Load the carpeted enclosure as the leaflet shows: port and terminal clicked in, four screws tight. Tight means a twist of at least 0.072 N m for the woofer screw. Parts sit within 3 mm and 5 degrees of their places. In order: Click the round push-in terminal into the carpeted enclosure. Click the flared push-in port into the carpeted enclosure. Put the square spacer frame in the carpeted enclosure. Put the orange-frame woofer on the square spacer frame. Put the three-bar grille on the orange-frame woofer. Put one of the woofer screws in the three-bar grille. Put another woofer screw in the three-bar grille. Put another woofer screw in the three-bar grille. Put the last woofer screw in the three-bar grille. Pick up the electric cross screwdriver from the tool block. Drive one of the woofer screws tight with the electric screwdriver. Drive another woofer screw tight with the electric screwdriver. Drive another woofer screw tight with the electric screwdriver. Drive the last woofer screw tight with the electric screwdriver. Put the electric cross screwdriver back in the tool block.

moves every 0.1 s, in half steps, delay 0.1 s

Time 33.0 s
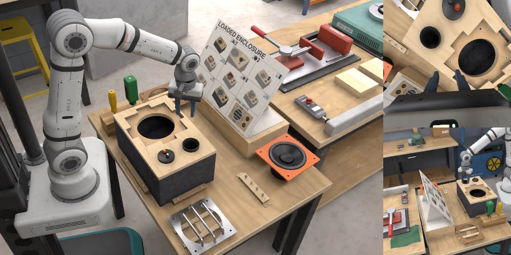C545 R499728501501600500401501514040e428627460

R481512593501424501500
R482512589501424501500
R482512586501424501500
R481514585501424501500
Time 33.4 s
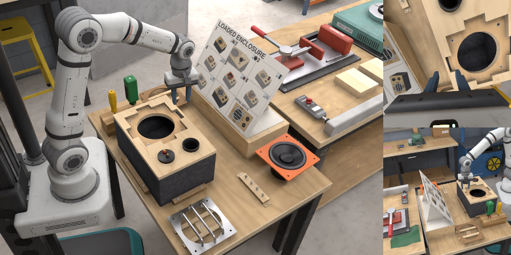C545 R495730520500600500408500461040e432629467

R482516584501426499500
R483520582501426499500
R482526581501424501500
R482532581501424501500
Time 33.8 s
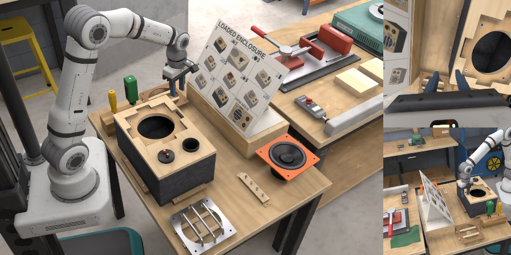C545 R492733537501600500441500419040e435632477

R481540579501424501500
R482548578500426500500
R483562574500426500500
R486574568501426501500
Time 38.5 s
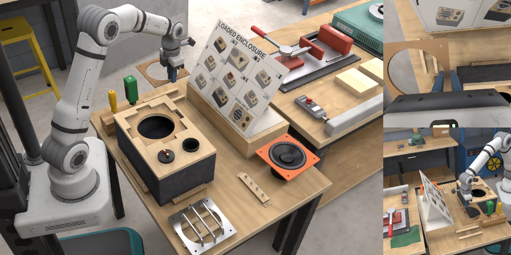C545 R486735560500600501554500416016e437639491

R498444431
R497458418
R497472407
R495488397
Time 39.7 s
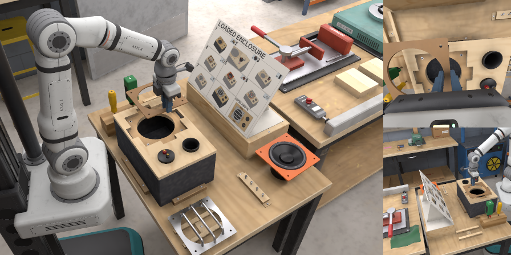C545 R484728501501600501554501416016e417625455

R495556431
R498548462
R500532486
R500516500
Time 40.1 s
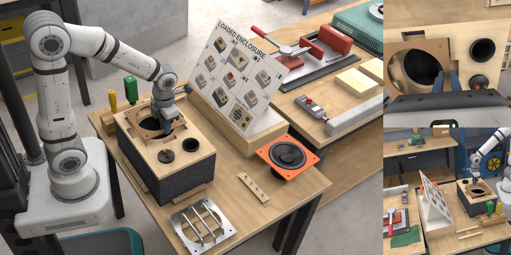C545 R483738486501600501554500416016e417625453

hold
R500500500
hold
hold
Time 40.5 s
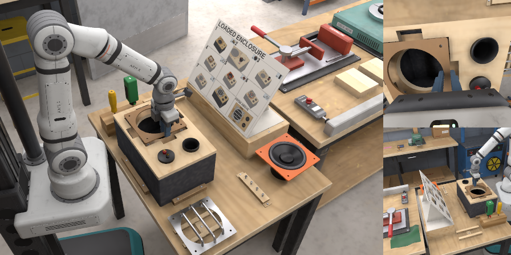C545 R483740486501600500554500416016e418625454

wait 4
R503506500
R504514499
R501520499
R500520500
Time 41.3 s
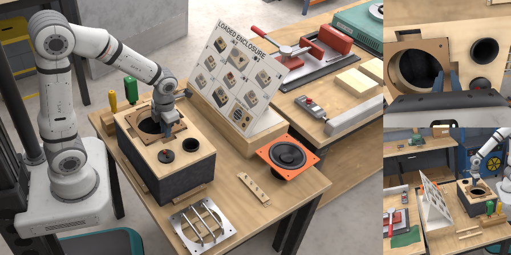C545 R483742486501600500554500416016e419625454

R499520499
R500518500
R500512500
hold
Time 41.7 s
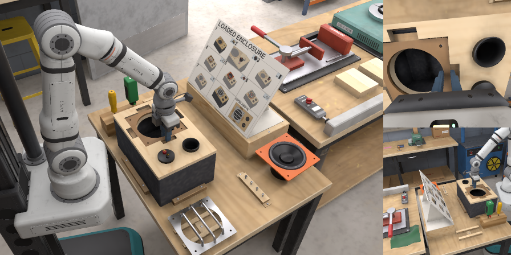C545 R483746486501600500554500416016e422625456

hold
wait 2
R500500500500500500510
hold
hold
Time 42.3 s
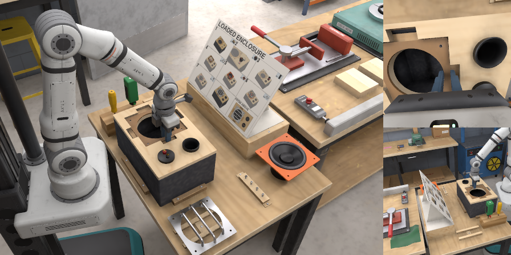C545 R483746486501600500554500416017e422625456

hold
hold
hold
R503474500
R508448500500500500540
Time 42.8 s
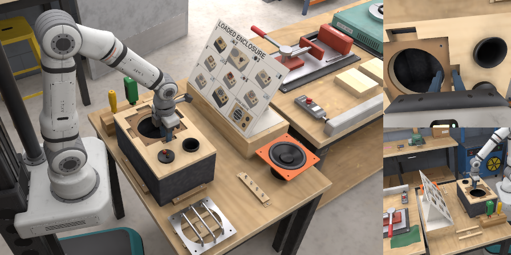C545 R483746486501600500554500416026e422625456

R531438500500500500540
R558450498500500500540
R589470498500498500540
R607488497501498499534
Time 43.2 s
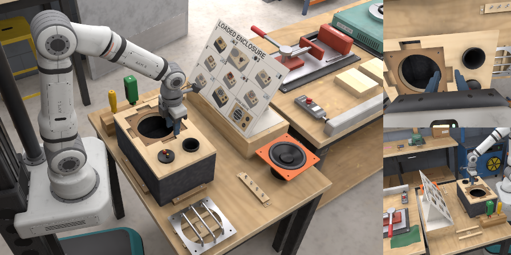C545 R492735486501600500554500416041e420625454

R615504498
R616512497
R615518498501498499500
R615520498
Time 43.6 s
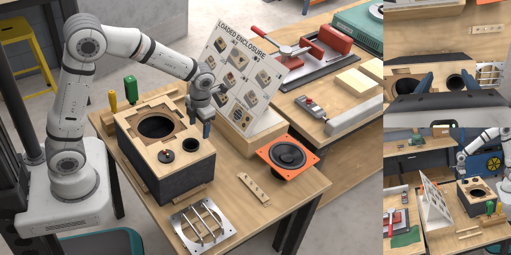C545 R515735485501600501555500417070e437629459

R615522498500496497500
R615522498
R616520497500498497500
R616520497500498497500
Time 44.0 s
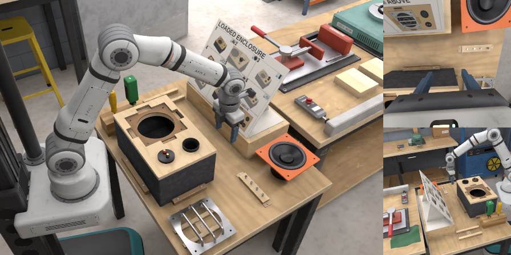C545 R539739485502600501557500418070e456638462

R615522498501498496500
R613522499503496497500
R613520497
R615522495500498497500
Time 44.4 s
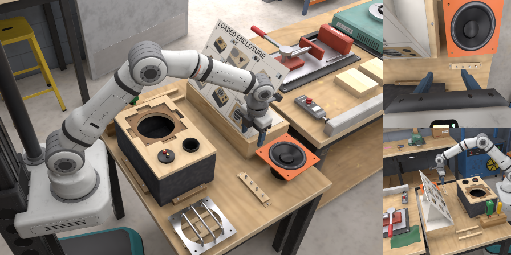C545 R562743484502600503559501419070e474651464

R615524498
R610528500500498497500
R598542498
R581554498
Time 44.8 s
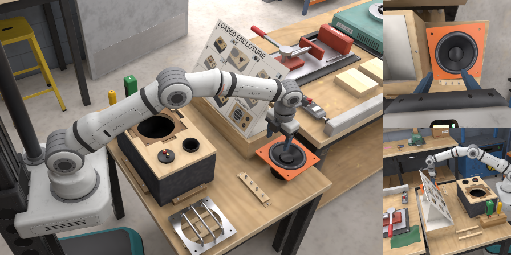C545 R586748484503600503560500420070e492673465

R548548500
R518534501
R501514501
hold
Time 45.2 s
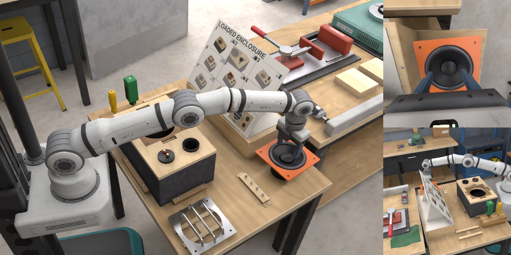C545 R594756484503600503560500420070e501693466

hold
hold
R500498500
hold
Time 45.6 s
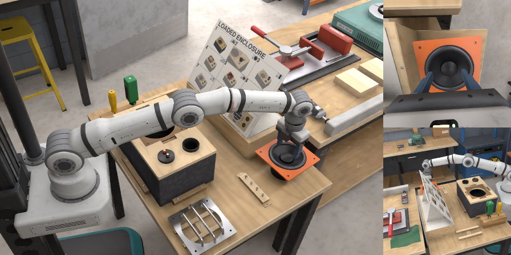C545 R594757484504600503560500420070e501693466

hold
hold
R503506494
R506514491501500499500
R504520493
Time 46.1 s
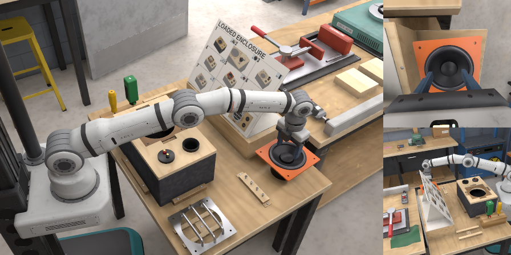C545 R594757484504600503560500420070e501694466

R501518499
R500516500
R500514500
hold
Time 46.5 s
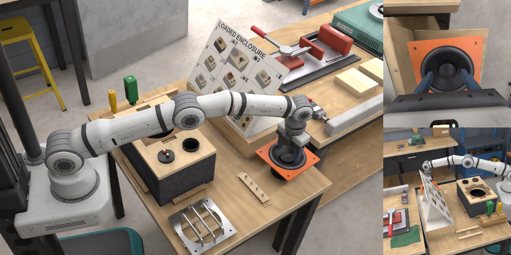C545 R595761483504600503560500420070e502695465

hold
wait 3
R500502500500500500532
hold
hold
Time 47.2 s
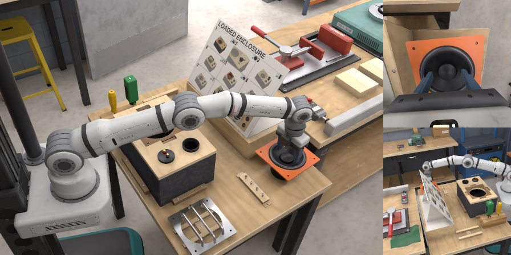C545 R595762483504600503560500420070e502695465

hold
hold
hold
hold
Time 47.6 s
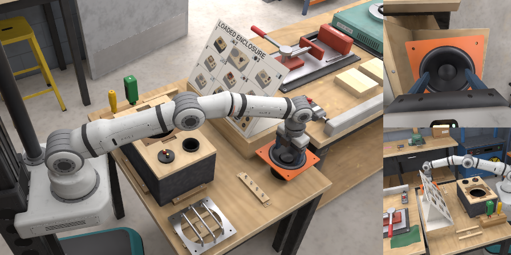C545 R595762483504600503560500420088e502695465

hold
R499482499
R499462499
R494432497
R487408496
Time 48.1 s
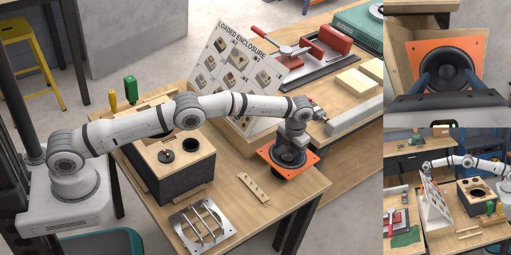C545 R595760483504600503560500420088e502695465

R467394490
R452392486
R436388482
R429392481500502500500
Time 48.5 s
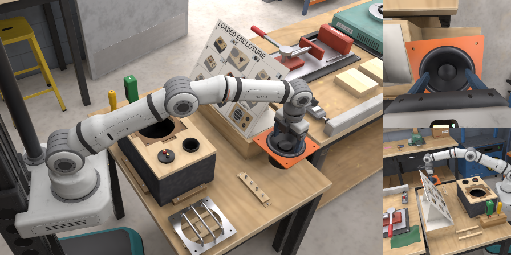C545 R588741481504600503560500420088e496680464

R422400479
R416404482500502500500
R409412489
R401422498500502500500
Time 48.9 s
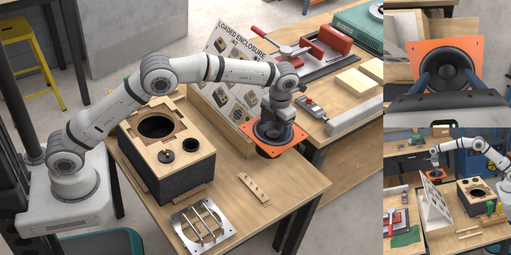C545 R572723477504600503559500419088e481658461

R395434506500502500500
R391442513500502500500
R388450519500502500500
R388458525500502500500
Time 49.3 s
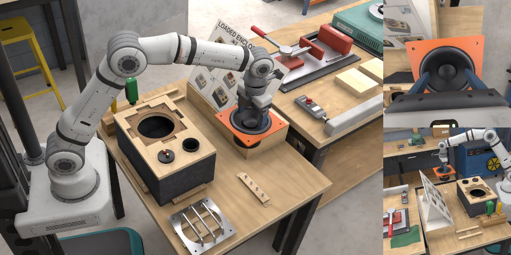C545 R551713478504600503558500418088e462641459

R387466529500502500500
R387470532500502500500
R386474533500502500500
R387478534500502500500
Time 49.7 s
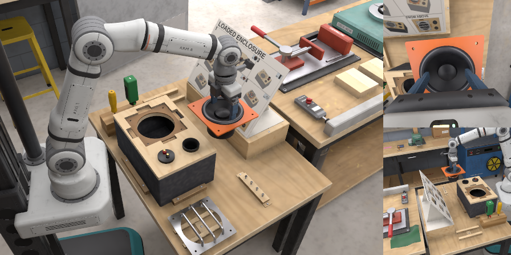C545 R528708484504600503556500417088e441630458

R387482537
R388484539500502500500
R388486539
R388488539
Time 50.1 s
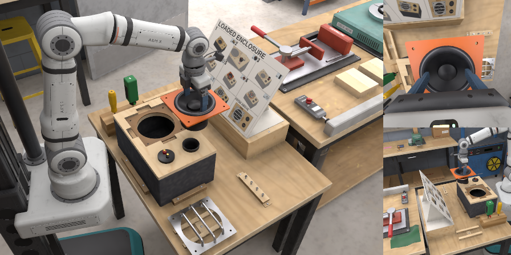C545 R505707491505600503555500416088e423625455

R388496539
R391506539
R401522534
R418538529
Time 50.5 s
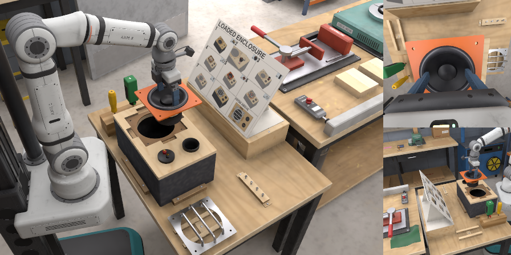C545 R482709499505600503555500416088e408624449

R448554519
R476562510
R493564504
R499562501
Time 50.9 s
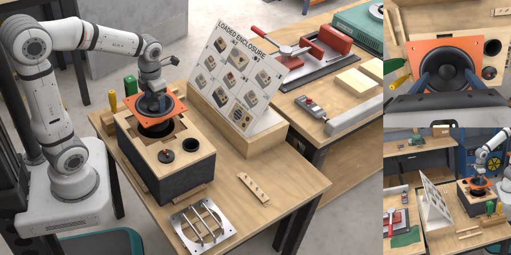C545 R473722502505600503555500416088e406624447

R497562500
R497558500
R497544500
R500526500
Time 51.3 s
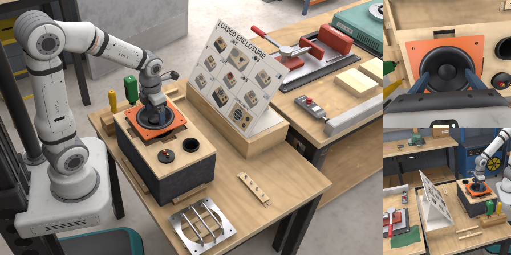C545 R473737502504600503555500416088e412624452

R499506499
hold
hold
hold
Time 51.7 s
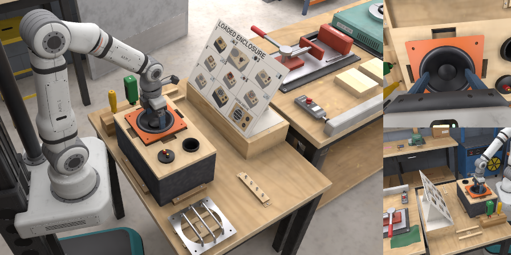C545 R473740502504600503555500416088e414624454

R500492500
hold
hold
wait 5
R500496500
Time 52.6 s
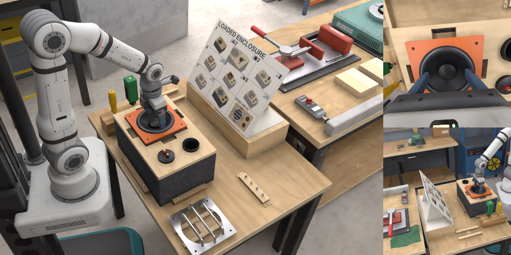C545 R473740502504600503555500416088e415624455

R500502500
R499506499499502501500
R499506499
R499506499
